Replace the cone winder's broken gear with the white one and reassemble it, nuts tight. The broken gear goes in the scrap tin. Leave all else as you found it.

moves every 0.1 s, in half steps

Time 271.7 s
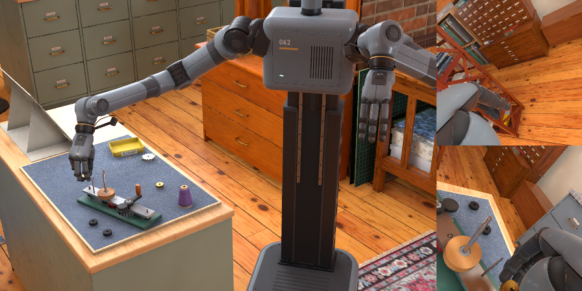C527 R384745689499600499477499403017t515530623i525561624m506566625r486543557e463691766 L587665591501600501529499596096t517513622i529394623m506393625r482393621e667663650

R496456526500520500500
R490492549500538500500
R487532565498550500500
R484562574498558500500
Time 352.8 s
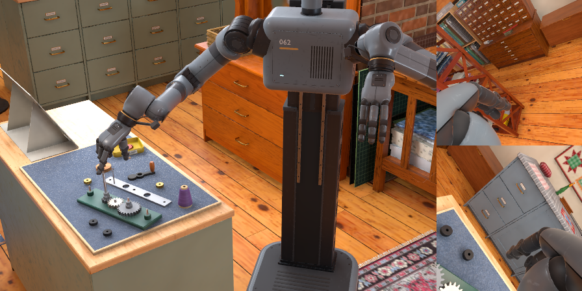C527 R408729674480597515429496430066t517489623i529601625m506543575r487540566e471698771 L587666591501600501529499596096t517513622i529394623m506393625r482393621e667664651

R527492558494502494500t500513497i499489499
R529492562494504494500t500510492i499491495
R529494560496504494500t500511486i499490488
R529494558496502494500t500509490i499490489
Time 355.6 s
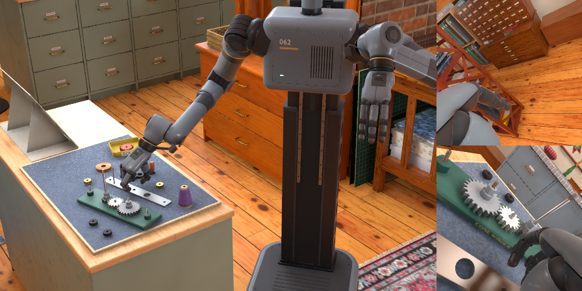C527 R420766699487599507426495433030t517515608i527578609m506544575r487540567e499705785 L587666591501600501529499596096t517513622i529394623m506393625r482393621e667664651

R500520502
R502518502
R502512502
hold
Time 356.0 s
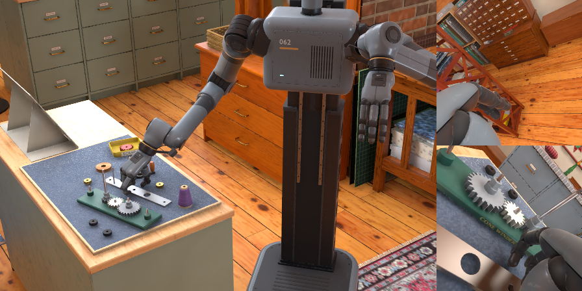C527 R419769699487599507426495433030t517515608i527578609m506544575r487540567e499706784 L587666591501600501529499596096t517513622i529394623m506393625r482393621e667664651

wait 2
R502502502
R502504502
R502506502
R502506502
R500506502
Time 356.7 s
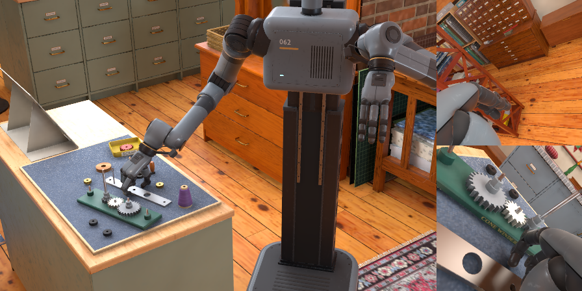C527 R420770699487599507426495433030t517515608i527578609m506544575r487540567e500706784 L587666591501600501529499596096t517513622i529394623m506393625r482393621e667664651

R500506502
R502506502
R502506502
R502500502
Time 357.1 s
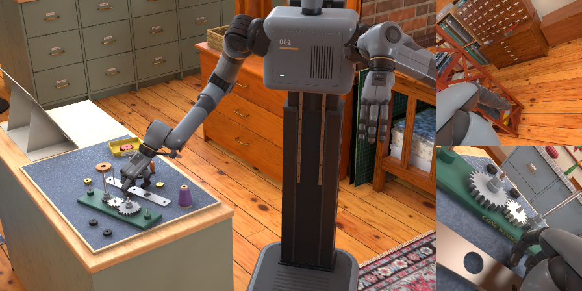C527 R419771699487599507426495433029t517515608i527578609m506544575r487540567e499706784 L587666591501600501529499596096t517513622i529394623m506393625r482393621e667664651

L502502504
hold
hold
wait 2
Rt500503500i500497500
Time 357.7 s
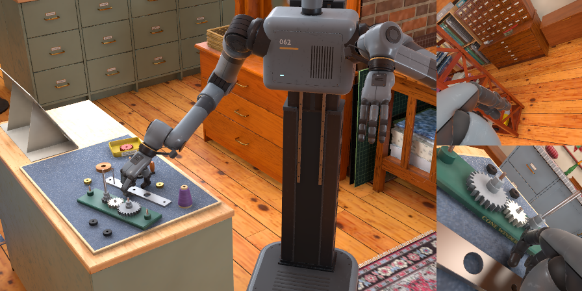C527 R419770699487599507426495433029t517515608i527578609m506544575r487540567e499706784 L587666592501600501529499596096t517513622i529394623m506393625r482393621e667664651

Rt500505500i500495500
hold
Rt500504500i500495500
Rt500503500i500495500
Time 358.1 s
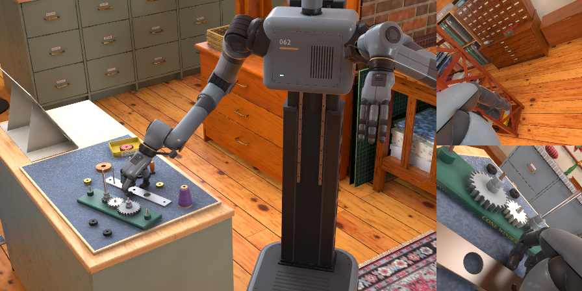C527 R419771699487599507426495433022t517520608i526572609m506544575r487540567e500706784 L587666592501600501529499596096t517513622i529394623m506393625r482393621e667664651

Ri500495500
Rt500499500i500499500
Rt501509497i499490496m500500498r500500498
R502502504t502520493i499481490m500500497r500500497
Rt503527490i498476486
Rm500500497r500500497
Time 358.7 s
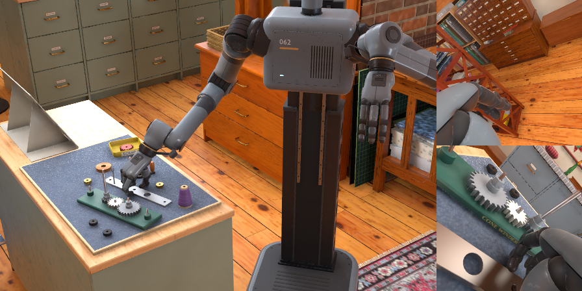C527 R419770699487599507426495433019t517522608i526570609m506544572r487540564e500706784 L587666591501600501529499596096t517513622i529394623m506393625r482393621e667664651

Rt503527489i498474485m500500497r500500497
Rm500500497
Rm500500497r500500497
Rt504527488m500500497
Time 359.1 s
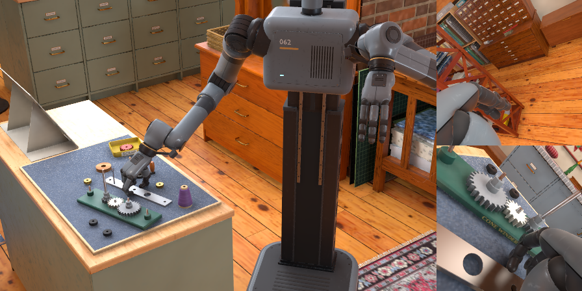C527 R420770699488599507426496433018t517522608i526570609m506544569r487540561e500706784 L587666591501600501529499596096t517513622i529394623m506393625r482393621e667664651

R500498502
R500484502m500500497r500501497
R500464502
R500440496
